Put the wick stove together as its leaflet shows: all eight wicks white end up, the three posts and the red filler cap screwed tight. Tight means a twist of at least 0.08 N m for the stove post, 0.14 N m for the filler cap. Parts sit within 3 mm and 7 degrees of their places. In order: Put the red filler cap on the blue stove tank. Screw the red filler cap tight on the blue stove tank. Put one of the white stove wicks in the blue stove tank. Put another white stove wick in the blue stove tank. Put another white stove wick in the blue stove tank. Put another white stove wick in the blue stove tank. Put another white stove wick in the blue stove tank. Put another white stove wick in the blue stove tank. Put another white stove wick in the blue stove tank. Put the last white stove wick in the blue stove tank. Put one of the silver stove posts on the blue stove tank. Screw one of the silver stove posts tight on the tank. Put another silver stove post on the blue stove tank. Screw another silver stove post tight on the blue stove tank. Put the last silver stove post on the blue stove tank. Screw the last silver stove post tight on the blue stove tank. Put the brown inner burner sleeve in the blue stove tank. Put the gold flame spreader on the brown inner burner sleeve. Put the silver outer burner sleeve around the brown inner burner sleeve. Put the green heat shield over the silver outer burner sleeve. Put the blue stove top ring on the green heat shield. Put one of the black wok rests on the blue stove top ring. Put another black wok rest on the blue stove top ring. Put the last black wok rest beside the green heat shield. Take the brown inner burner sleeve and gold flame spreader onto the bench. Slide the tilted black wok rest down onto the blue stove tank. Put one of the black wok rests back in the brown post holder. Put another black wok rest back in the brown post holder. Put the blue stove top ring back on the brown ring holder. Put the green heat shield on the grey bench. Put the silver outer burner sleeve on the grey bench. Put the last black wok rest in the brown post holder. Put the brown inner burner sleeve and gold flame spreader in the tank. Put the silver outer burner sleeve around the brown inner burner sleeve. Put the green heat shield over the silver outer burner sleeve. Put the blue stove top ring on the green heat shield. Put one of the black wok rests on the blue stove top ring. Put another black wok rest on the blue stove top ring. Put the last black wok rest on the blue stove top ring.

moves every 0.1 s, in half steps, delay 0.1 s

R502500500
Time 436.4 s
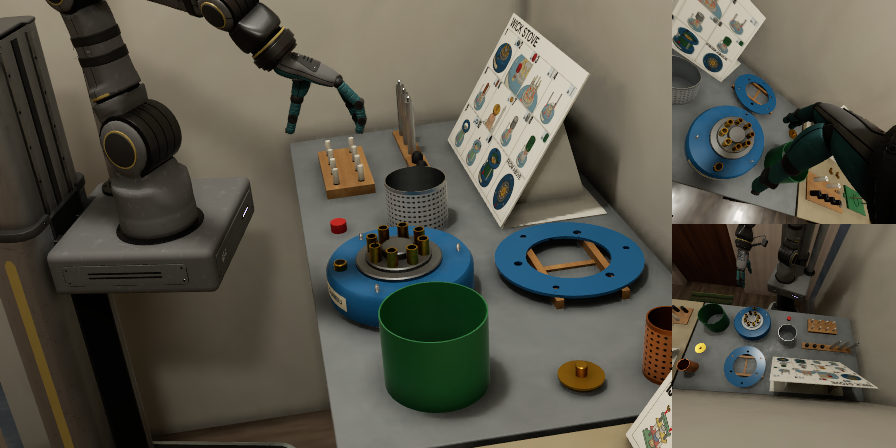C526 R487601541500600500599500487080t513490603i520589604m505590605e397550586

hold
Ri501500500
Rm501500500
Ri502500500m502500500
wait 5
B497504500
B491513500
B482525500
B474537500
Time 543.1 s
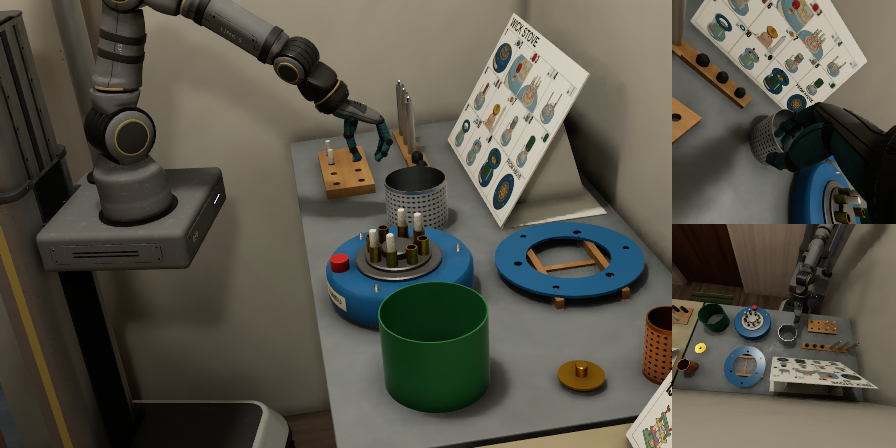C526 R500644616500600499600500499022t513522605i520557606m506557606e406561625

R481514663500526500500
R478512657500524500500
R477510643500522500500
R478512627502520500500
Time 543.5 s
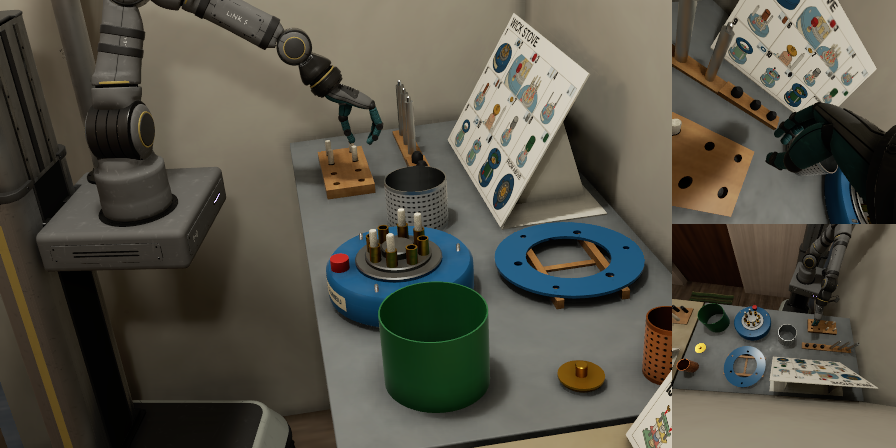C526 R497647644500600499599500484022t513522605i520557606m506557606e402564643

R482512605502516500500
R486514584502512500500
R491518557500508500500
R494520534500506500500
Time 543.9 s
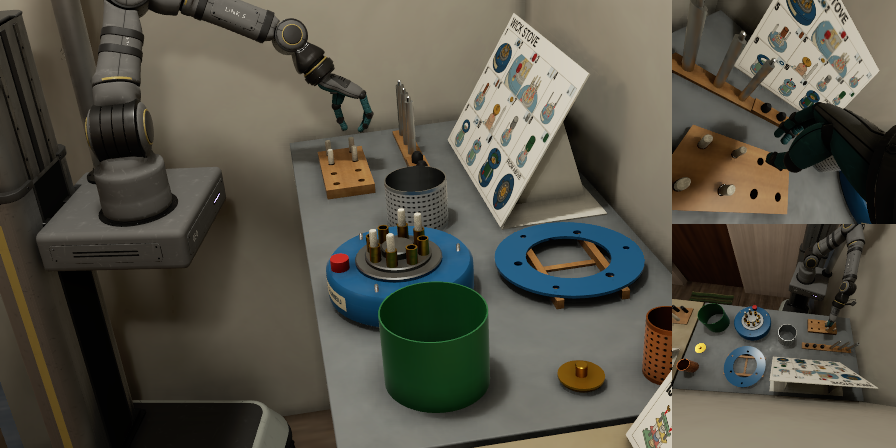C526 R494649665500600500596500473022t513522605i520557606m506557606e397571658

R497516515
R499510506
hold
hold
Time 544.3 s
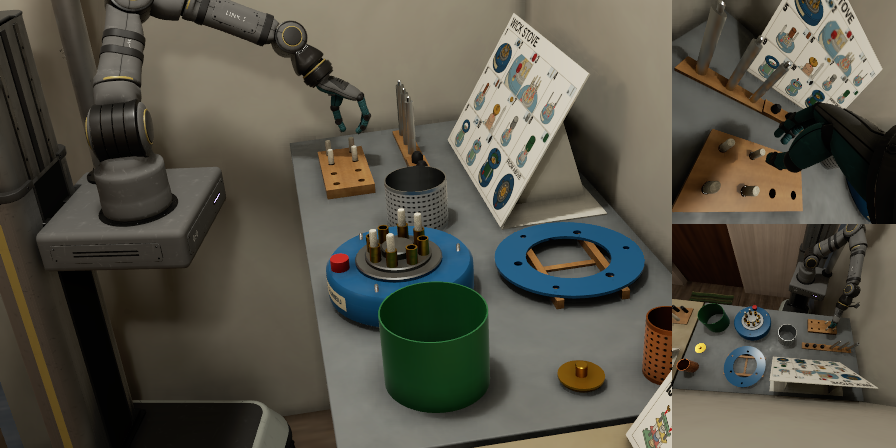C526 R493652669500600500596500471022t513522605i520557606m506557606e396574662

hold
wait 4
R501498496
hold
hold
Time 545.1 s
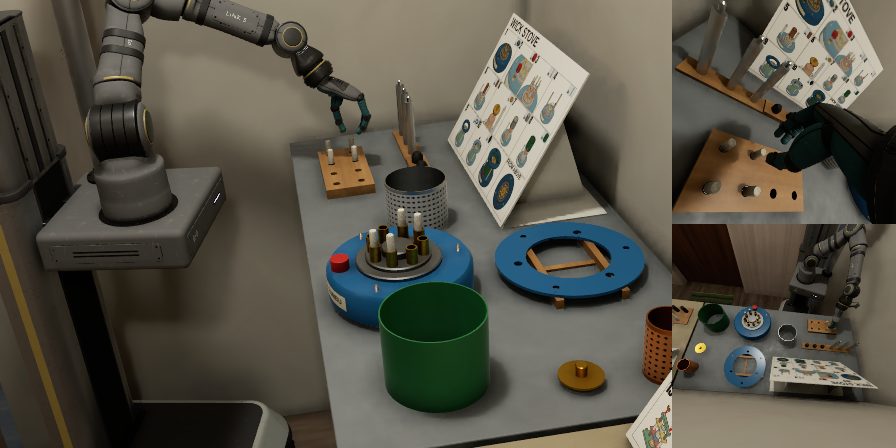C526 R493653669500600500596500471022t513522605i520557606m506557606e396574662

hold
hold
R502510498
R504522497
R503534495
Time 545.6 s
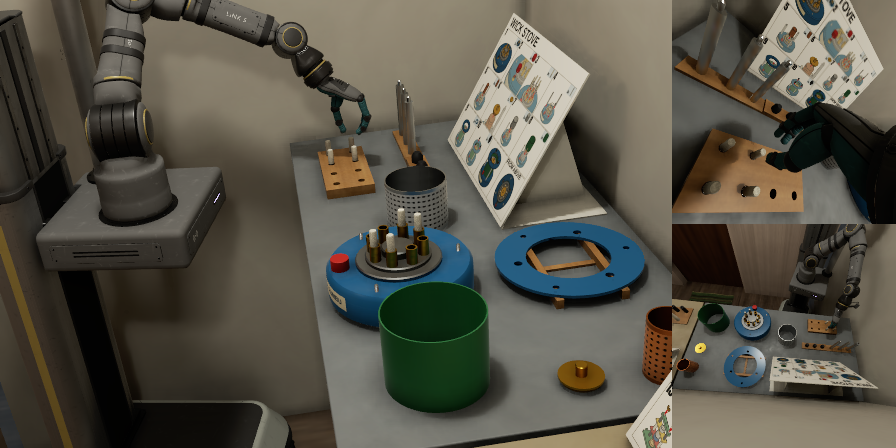C526 R493653669500600500596500471022t513522605i520557606m506557606e396574662

R503540495
R501542496
R501540496t500504500i500496500m500496500
R502532498t500506500i500493500m500494500
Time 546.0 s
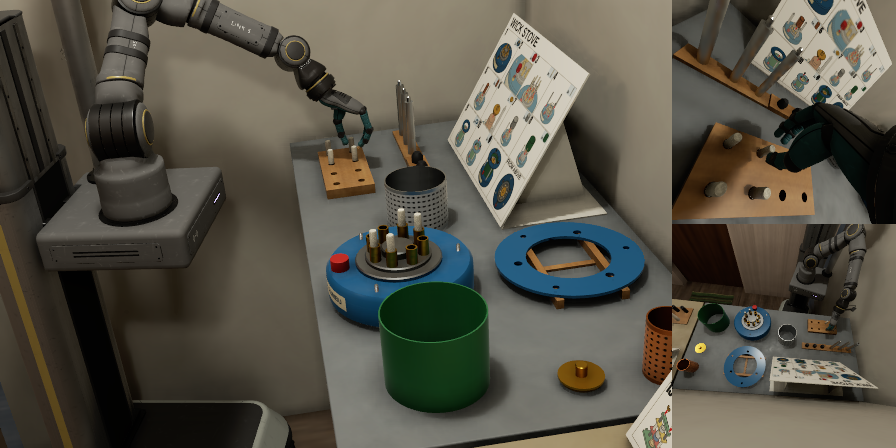C526 R494660669500600500596500471022t513522605i520557606m506557606e399577664

R502522498502502500500t500506500m500494500
R500512498t500506500i500493500m500494500
R500506498t500505500i500493500m500494500
Rt500505499i500493499m500494499
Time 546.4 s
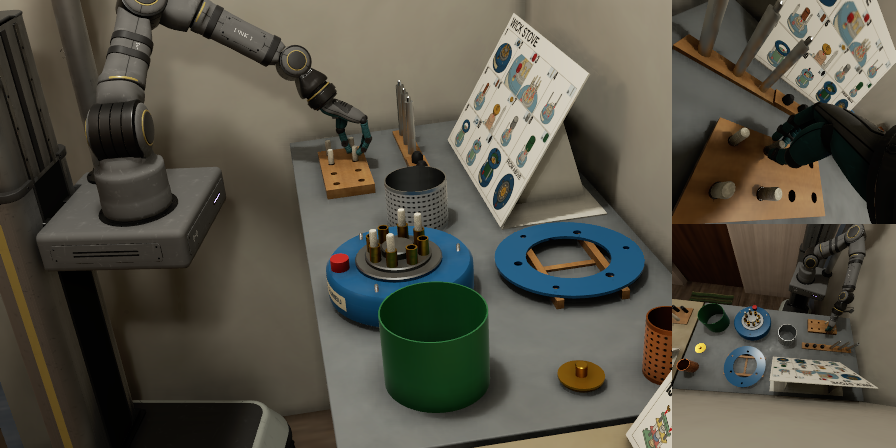C526 R494664669500600500595500470008t513528605i520549606m506549606e400578666

Rt500502499m500498499
Rt500506498i499497499m500497498
Rt501511496i498497498m499496497
hold
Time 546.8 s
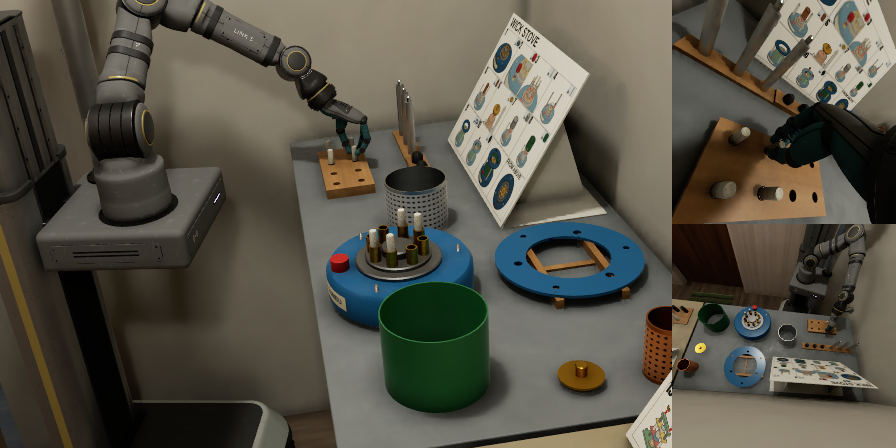C526 R494665669500600500595500470005t512529605i521545606m506547605e400578666

Rt501509497m499497498
Rt501508498
R502496498t501507498m500496499
R502484498
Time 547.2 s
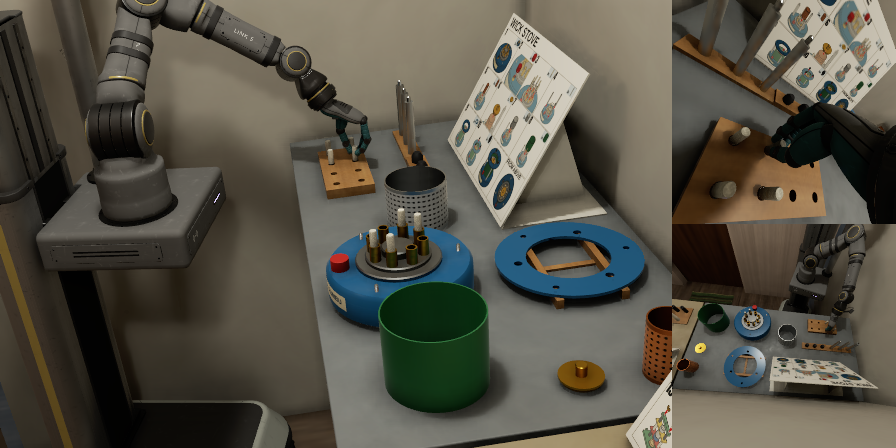C526 R494665669500600500595500470004t513530604i520546605m505548605e400579666

R502466498
R499448496
R500436492
R505442473500502500500
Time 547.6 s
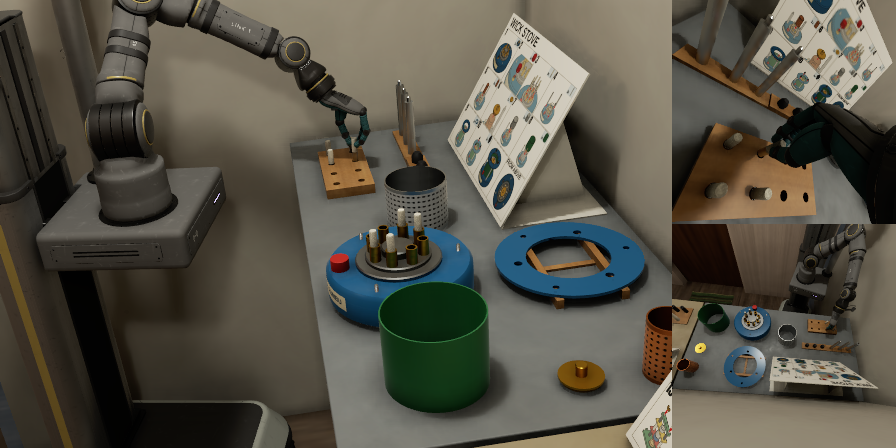C526 R494658669500600500595500470004t513530604i520546605m505547606e399577664

R509454449500506500500
R513466422500510502500
R515472399500512502500
R519472380500514500500
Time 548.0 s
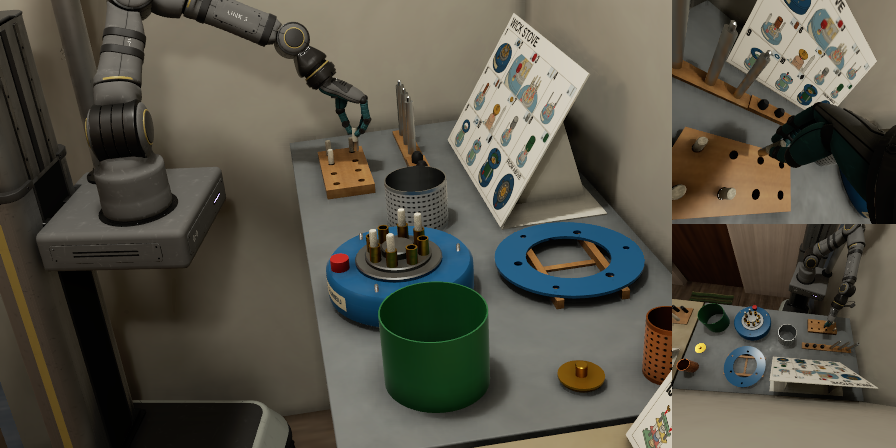C526 R495650660500600501594500467004t513530604i520546605m505547606e398572659

R522470363500516500500
R526466350498516500500t500509498
R526466342498518500500t500510497i499495498m500495497
R526466338500518500500t500511496
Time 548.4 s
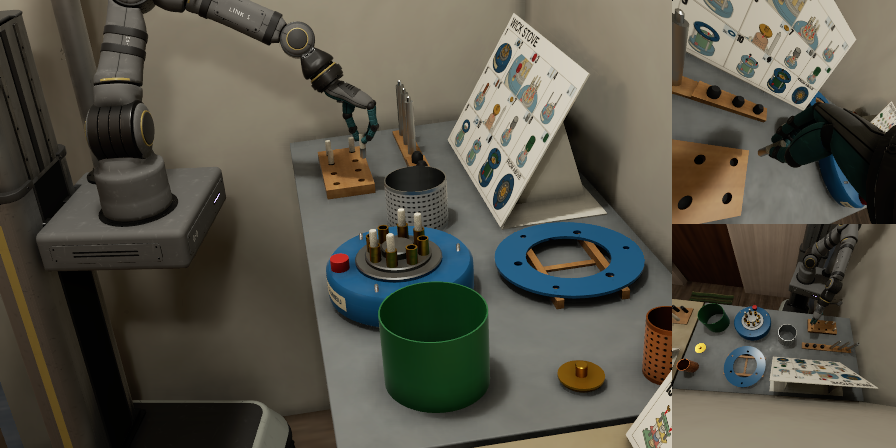C526 R499645636500600500591501458004t513530604i520546605m505547606e402567651

R524464340500518500500m500494497e539488450
R524464340500518500500
R526466340498518500500
R526468338500520500500
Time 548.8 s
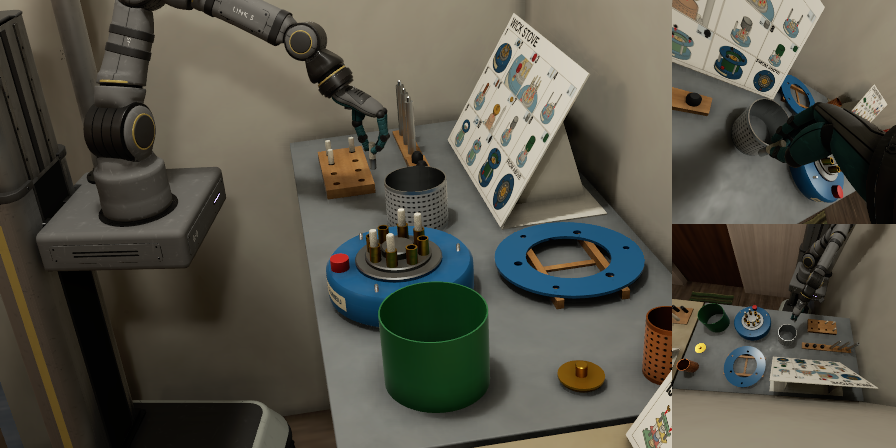C526 R503639608499600501586501448003t512531604i520546605m505548605e408565641

R526468338500520498500
R526468338500520498500
R526470338498518498500
R526474340498518500500
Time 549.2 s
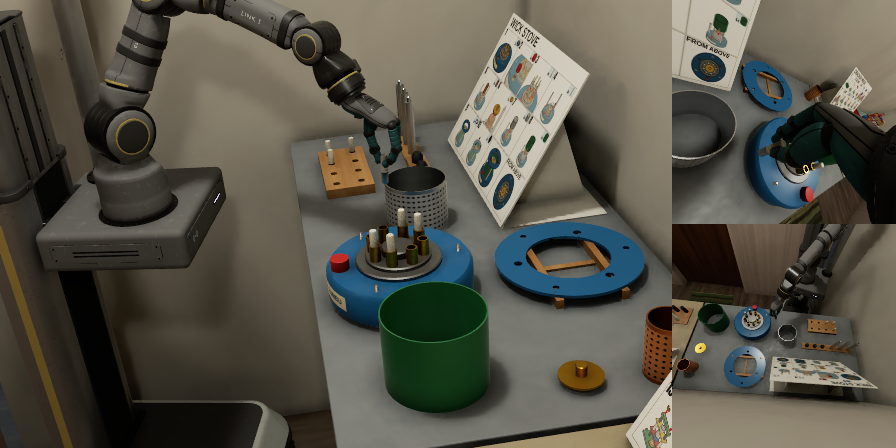C526 R508633579500600501579501438003t512531604i520546605m505548605e419566632

R523482347500518500500
R522498359500516498500
R519514376500514498500
R515528399500512498500
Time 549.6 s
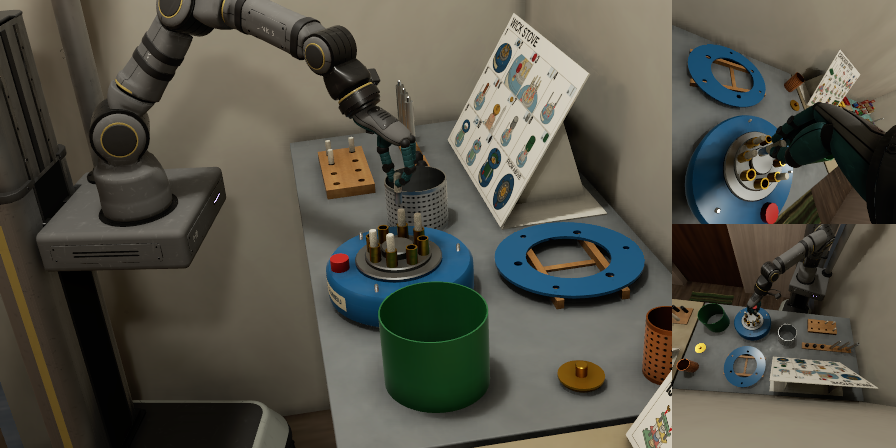C526 R512631553499600501572501431003t512531604i520546605m505548605e431572621

R511534422500510498500
R508534447e529534472
R506528468498504498500e520524486
R503520485
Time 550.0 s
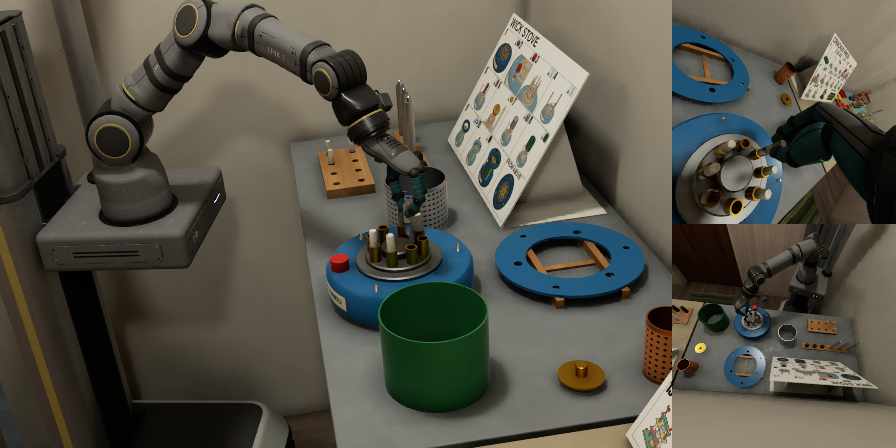C526 R514636540500600501568501427003t512531604i520546605m505548605e438580612

R501510494
R499504496
hold
hold
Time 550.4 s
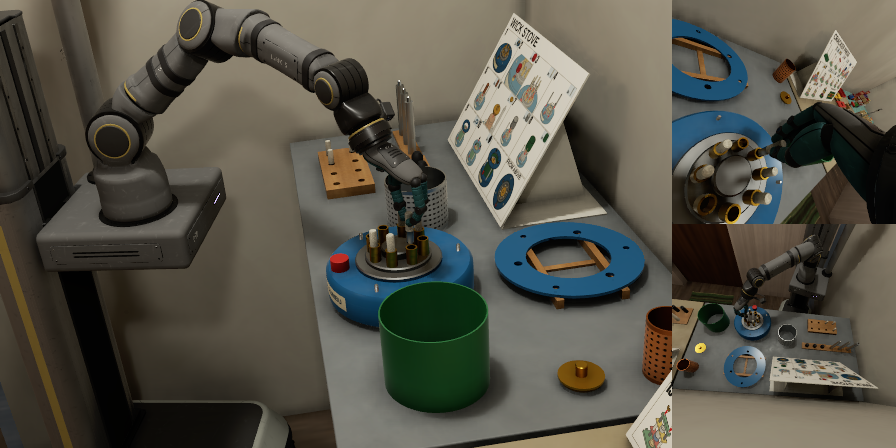C526 R514638538500600500568500427003t512531604i520546605m505548605e440582611

hold
R500500500
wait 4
R500500502
hold
hold
hold
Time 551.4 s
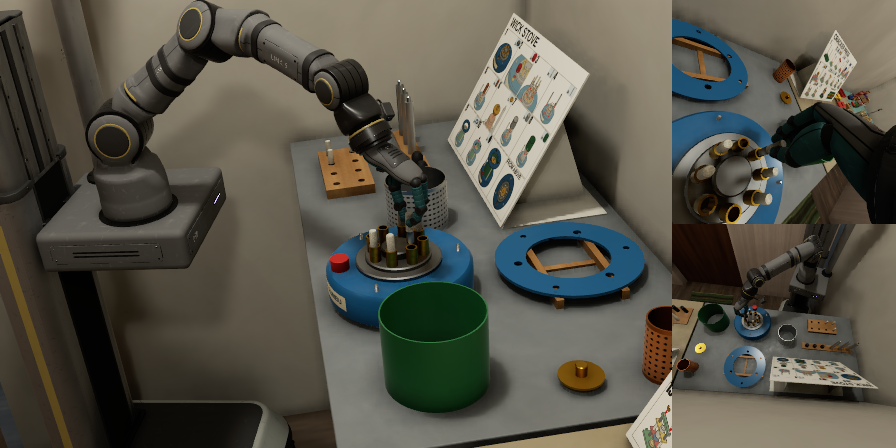C526 R514639539500600500568500427003t512531604i520546605m505548605e440582611

R500498498
hold
R502502498
R502508500
R500514500
R500514500
R500514500
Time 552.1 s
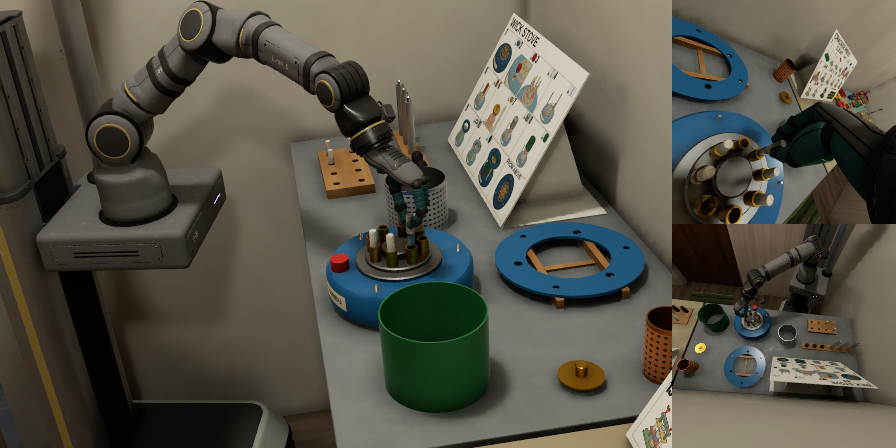C526 R515640538500600500568500427003t512531604i520546605m505548605e440582611

R500512500
hold
hold
hold
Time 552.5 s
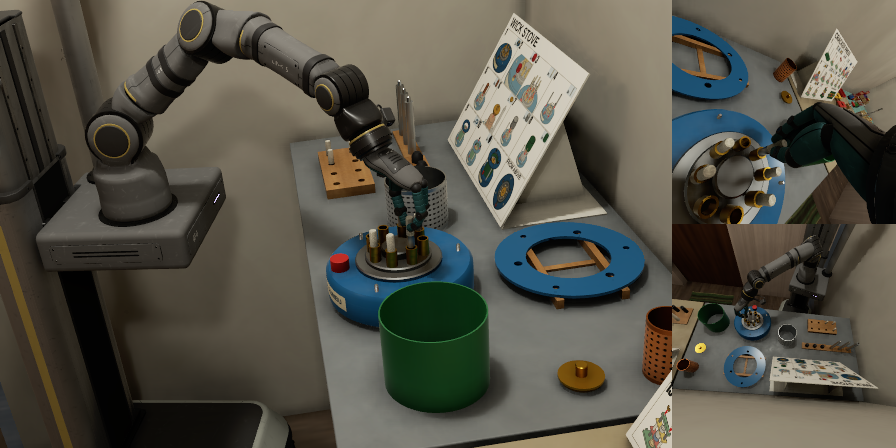C526 R515641538500600500568499426003t512531604i520546605m505548605e440582611

R500502500
R500492500
R500478500
R500466500
R500464500
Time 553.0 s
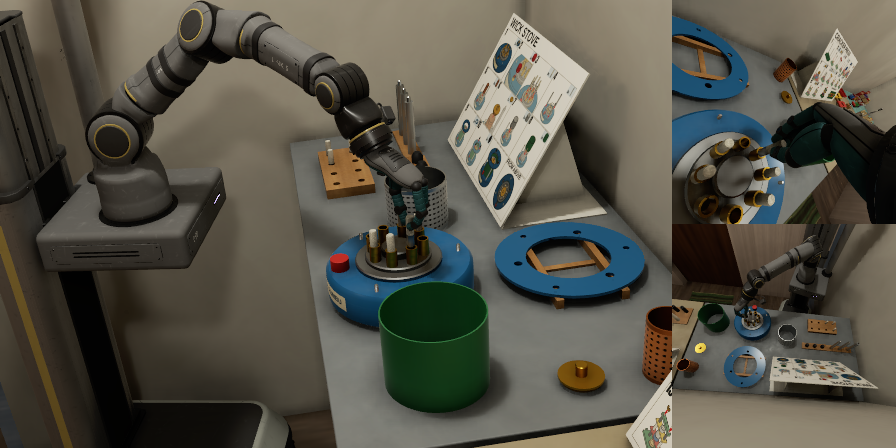C526 R515640538500600500568500427003t512531604i520546605m505548605e440582611

R500470500
R500482498
R500488498
hold
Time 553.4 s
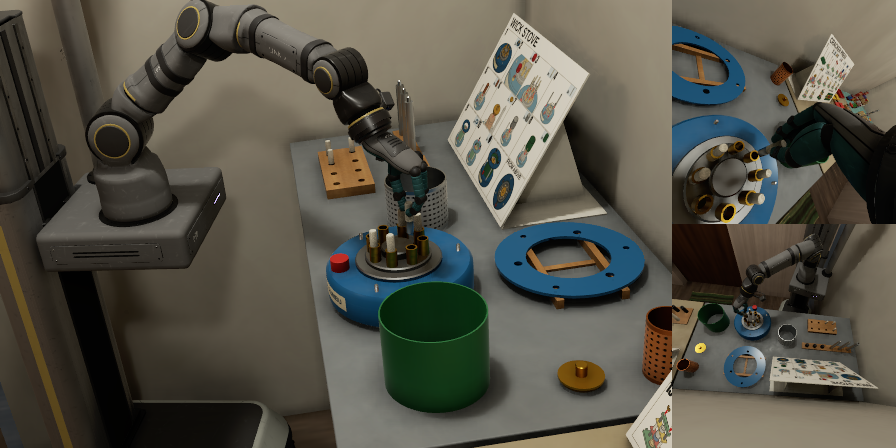C526 R515634539500600500568500427003t512531604i520546605m505548605e439581611

hold
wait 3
R500506500
R500512500
R500518500
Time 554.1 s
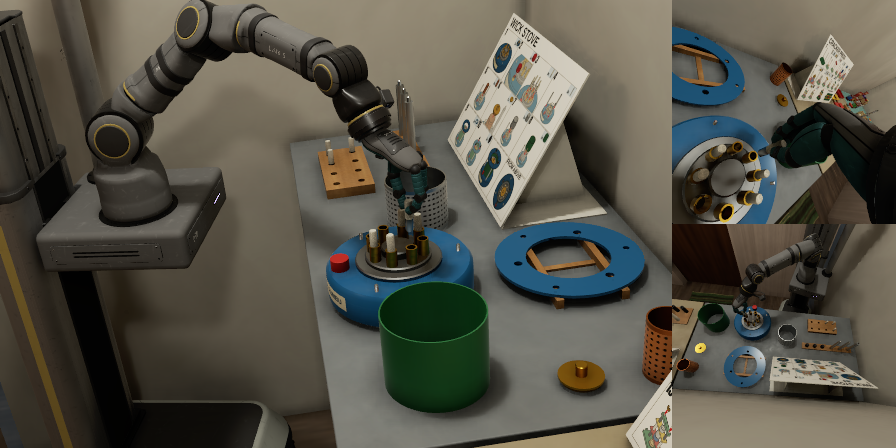C526 R515634538500600500568500427003t512531604i520546605m505548605e439581611

R500520498
R500524498
R500524498
R500524500
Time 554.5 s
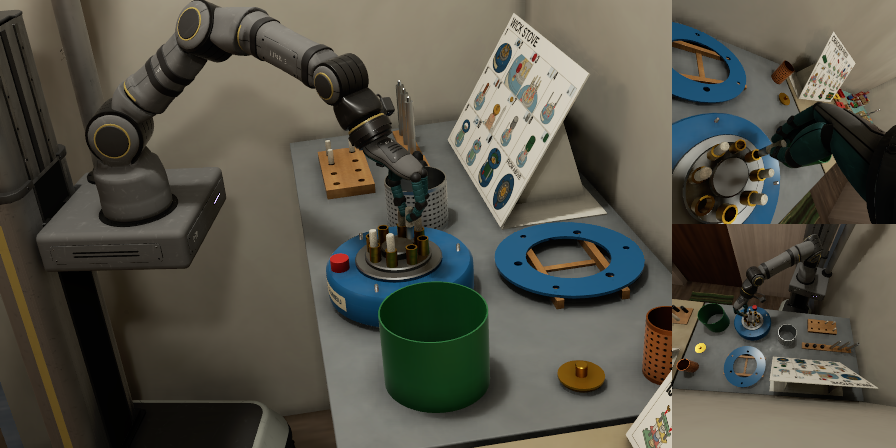C526 R515637538500600500568500427003t512531604i520546605m505548605e440581611

R500520500
R500516500t501510497i499496499m499493497
R500512500
R500512500
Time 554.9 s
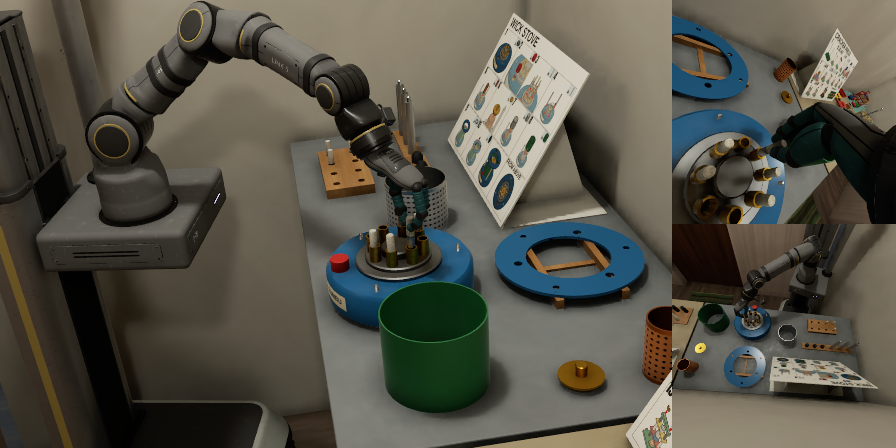C526 R515641538500600500568500427003t512531604i520546605m505548605e440582611

hold
hold
R500502500502500502500
R500492500
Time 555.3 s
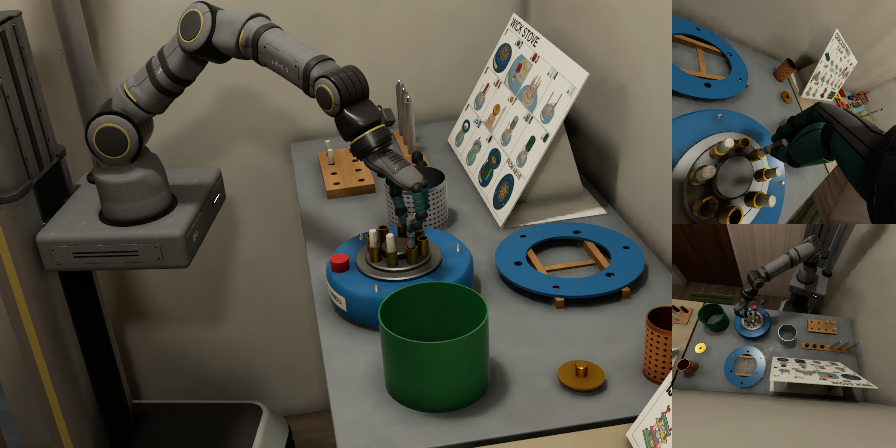C526 R515641538500600500568499427003t512532604i520547606m505548605e440582611

R500478500
R500466500
R500462500
R500470500
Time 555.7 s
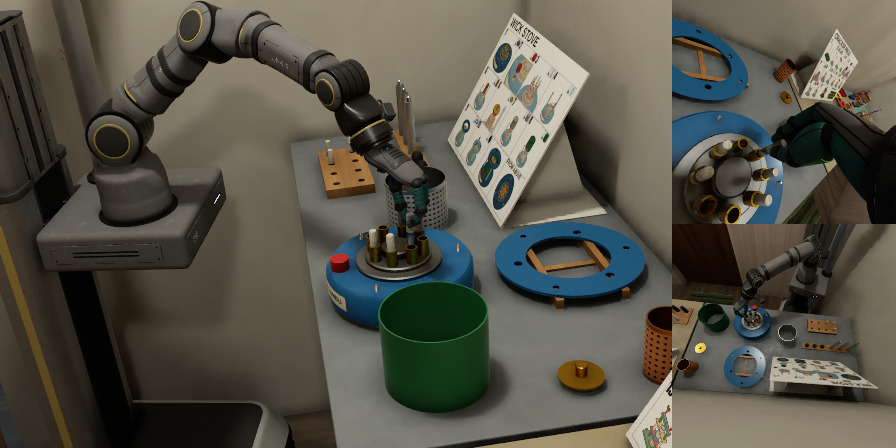C526 R515638538500600500568500427003t512531604i520547606m505547605e440582610

R500482498
R500490498
hold
R500496500
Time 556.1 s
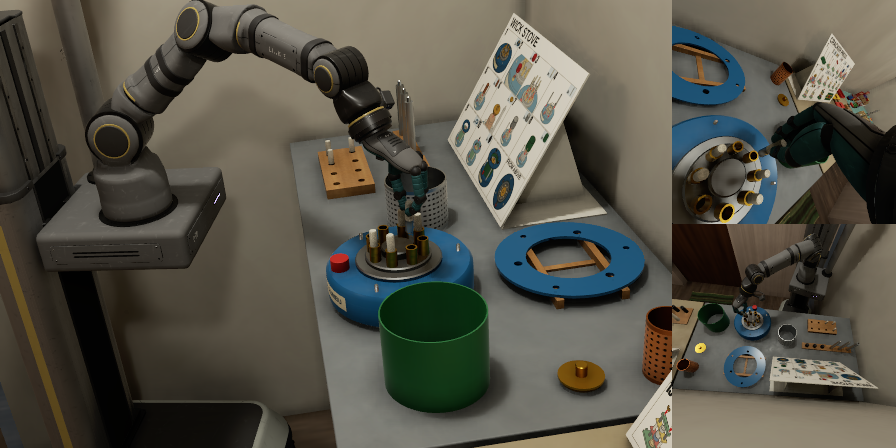C526 R515634538500600500568501427003t512531604i520547606m505547605e439581610

R500498500
hold
hold
R502520498
R501536496
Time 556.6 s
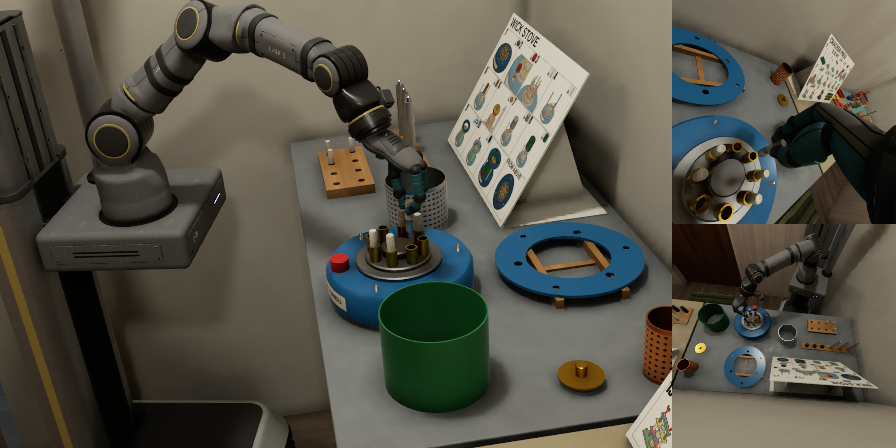C526 R515634538500600501568501427003t512531604i520547606m505547605e439581610

R501540496
R502528498
R500516498
R500514500
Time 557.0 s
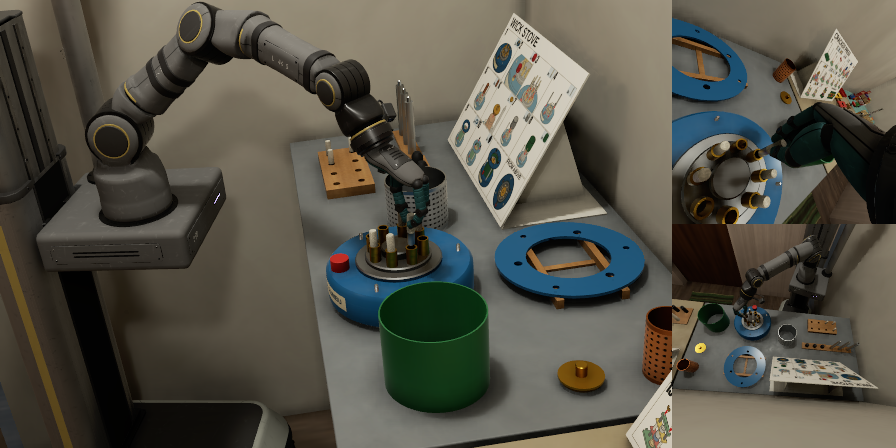C526 R515639538500600501568501427003t512531604i520547606m505547605e440582610

R500512498
R500510500
R500506500
hold
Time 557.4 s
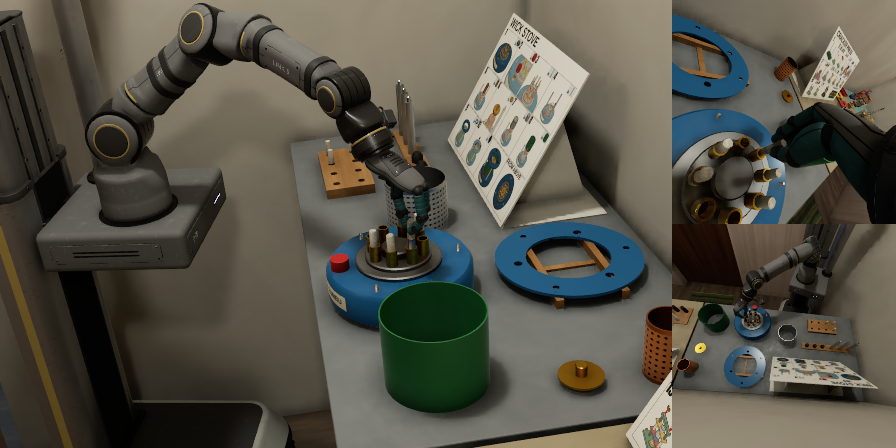C526 R515642538500600501568501427003t512531604i520547606m505547605e440583609

hold
hold
R500506500
R500512500
R500518500
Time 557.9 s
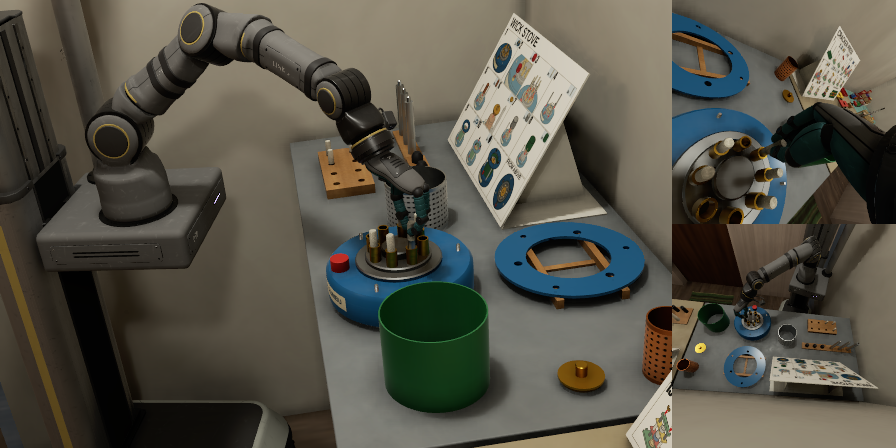C526 R515642538500600501568501427003t512531604i520547606m505547605e440583610

R500518500t500507498m500495498
R498518500t500502499i500499499m500498499
R498514500t500499500i500501500m500501500
R500510500t500499500i500502500m500502500
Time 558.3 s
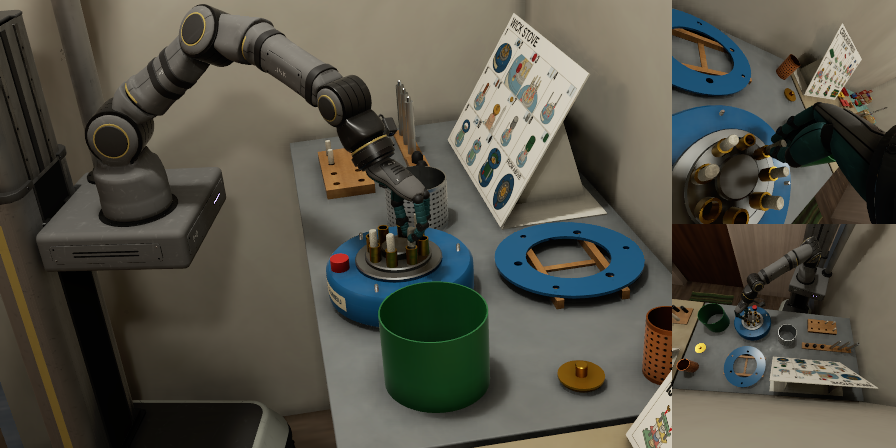C526 R515645538500600501568501427004t512530604i520546605m505547605e441583610

Rt500499500i500503500m500502500
Rt500498500i500503500m500503500
Rt500494500i500507500m500506500
hold
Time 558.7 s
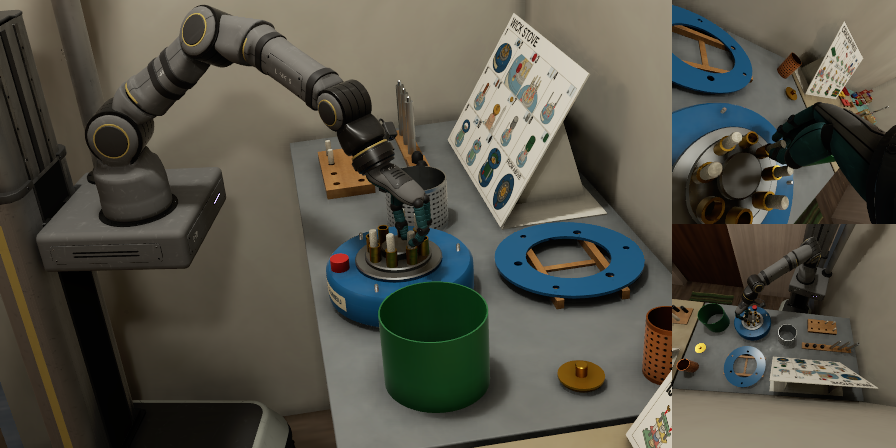C526 R515647538500600501568501427008t512528604i520549605m505550605e441583610

Rt501497500
Rm501502500
hold
hold
R500482500
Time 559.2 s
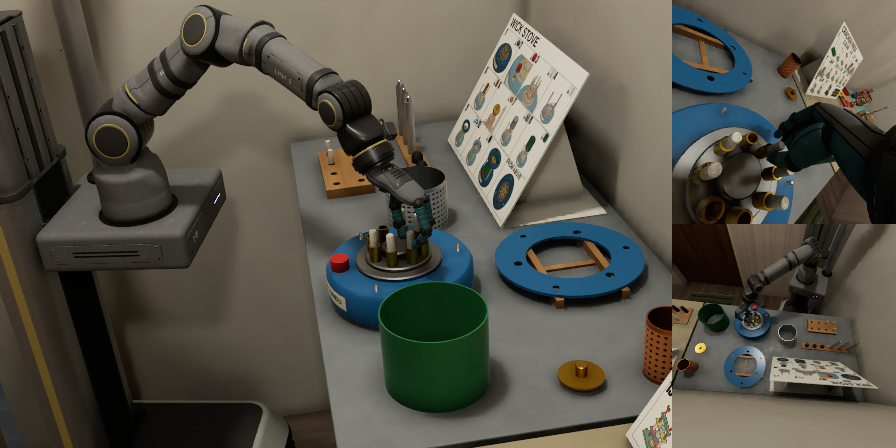C526 R515647538500600501568501427019t513524604i520555605m505555605e441583610

R500464502t500498500i500502500m500502500e498494509
R498452513500498500500e491486516
R496456529500496500500
R490472553500492500500
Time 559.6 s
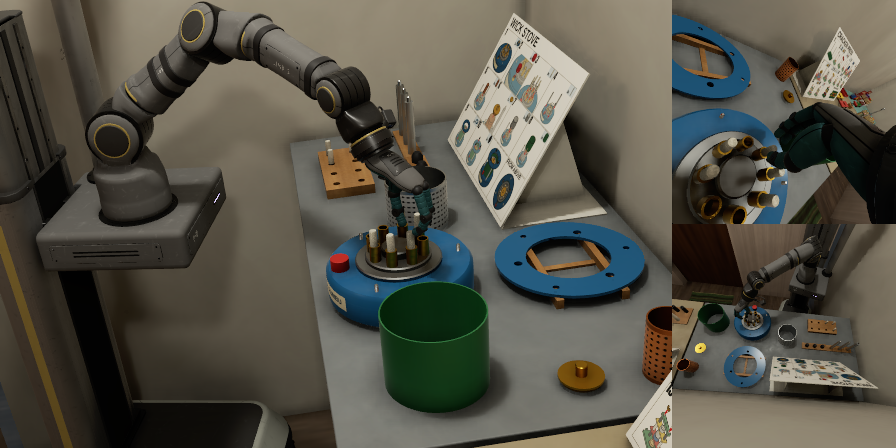C526 R515641539500600500568500427021t513523604i520557605m505557605e441582611

R488486574500488500500
R484496595500484500500
R481500610500482500500
R477502623500480500500
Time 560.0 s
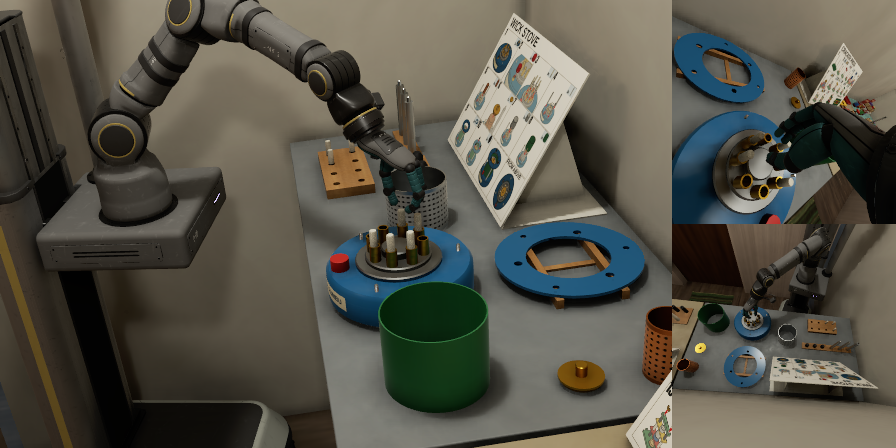C526 R512638553500600500574500432022t513522604i520557605m505557605e435576618

R476506627500480502500
R474510627500480502500
R472512628500480502500
R472514628502480502500
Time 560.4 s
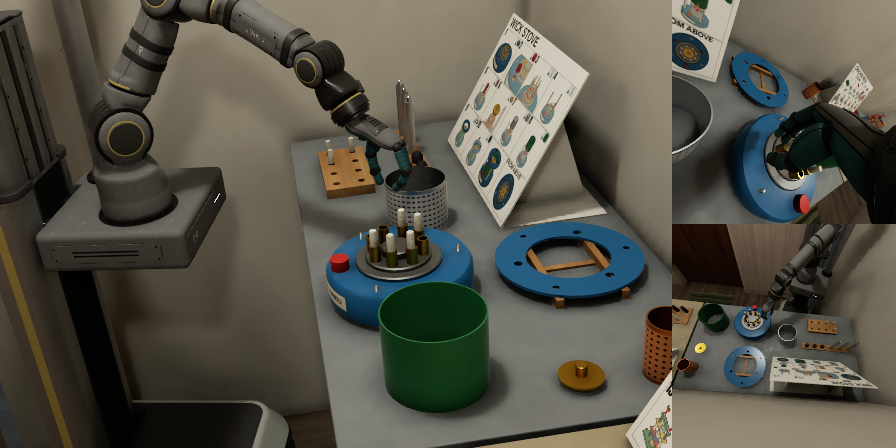C526 R508639575500600500581499442022t513522604i520557605m505557605e424568627

R470514626502480502500e440480536
R470514626500480502500e443486533
R470514626500480500500e443488533
R470514626500480500500
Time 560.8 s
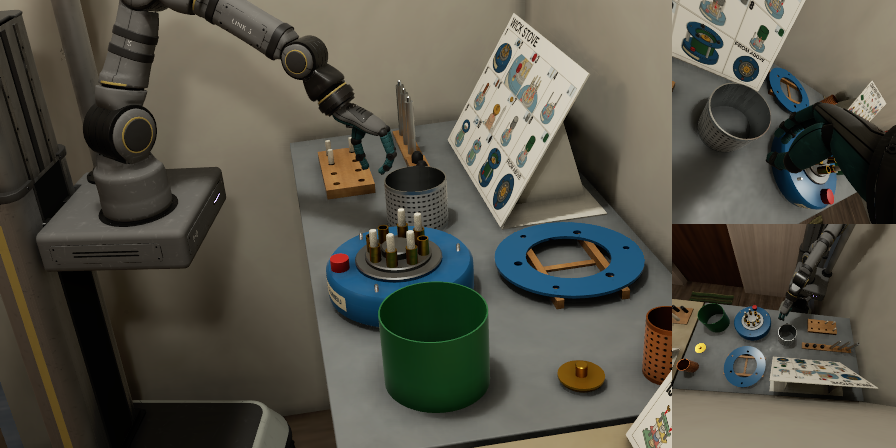C526 R503642598500600500588500452022t513522604i520557605m505557605e413564633

R468514627500480502500
R466514627500480502500
R463514625500480502500
R461514626502482500500
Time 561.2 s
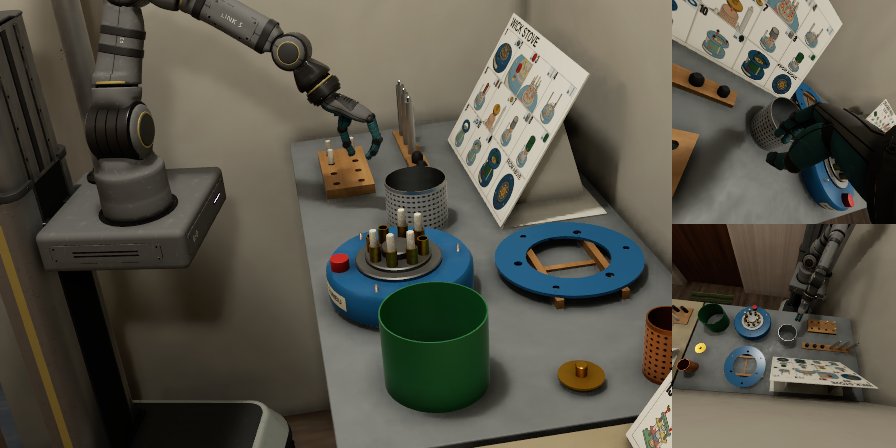C526 R497645620500600499593500463022t513522604i520557605m505557605e403563639

R461514626502480500500
R461512624502480500500
R461512622500480502500
R462512617500482502500
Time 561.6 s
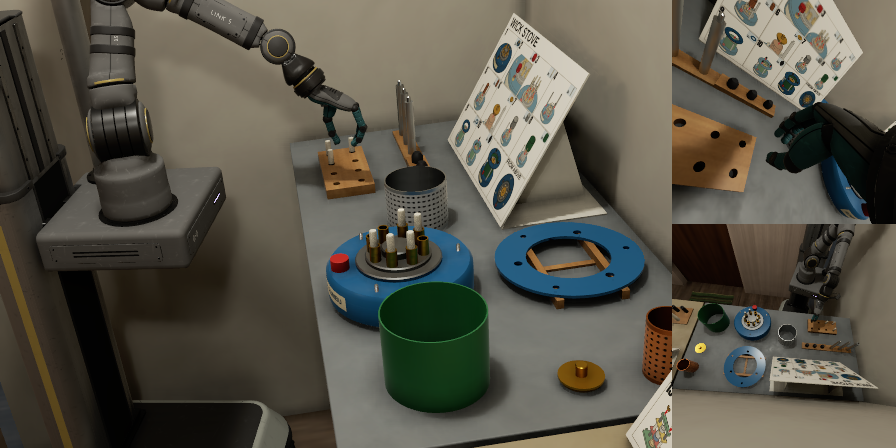C526 R490647642501600500597499475022t513522604i520557605m505557605e395564645

R464512609500484502500
R469514594500486500500
R474514576502488500500
R482518552502490500500
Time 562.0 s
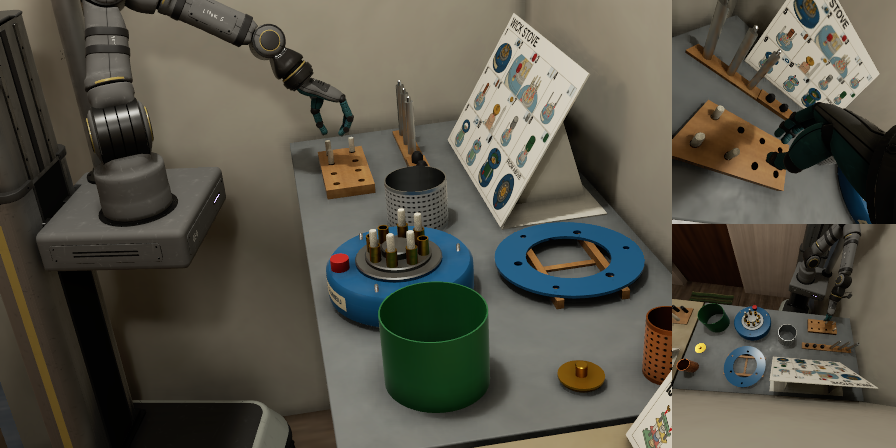C526 R483649661500600499599500484022t513522604i520557605m505557605e389566651

R490518531
R496516513
R499510504
R500504500
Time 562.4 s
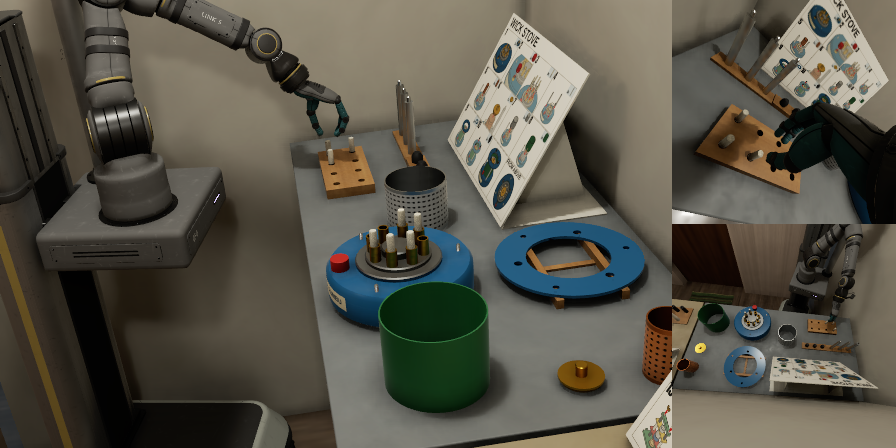C526 R481652667501600500599499487022t513522604i520557605m505557605e387568653

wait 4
R502500498
R501500496
hold
hold
hold
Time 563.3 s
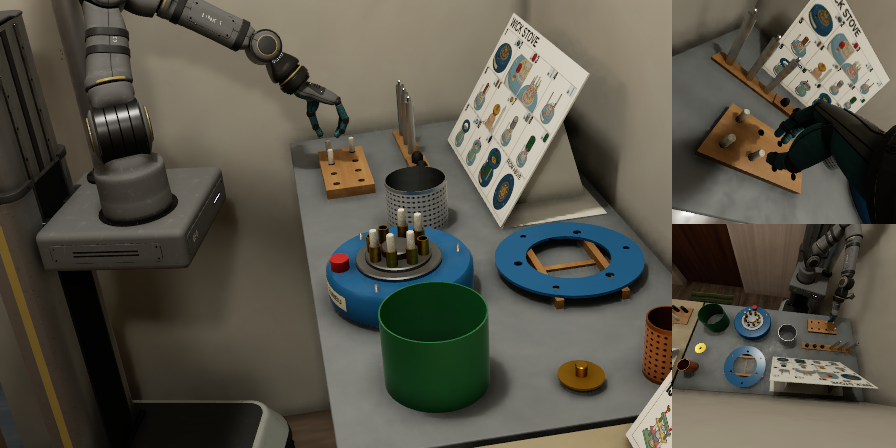C526 R481653667500600500599500487022t513522604i520557605m505557605e388568654

R502510498
R502520498
R502534498
R500538500500498500500
